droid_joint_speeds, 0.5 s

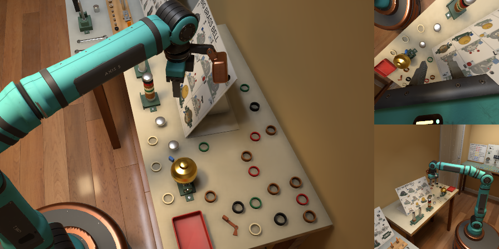R joints -3 -3 89 0 93 43, 621 27 229, 0 1 -100, 65 76 1, 50. Camera 266 -535 959, 33 48 -81, 82 -57 0

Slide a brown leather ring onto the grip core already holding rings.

[0.34, 0.14, -0.02, 0.00, -0.12, 0.00, 0.55]
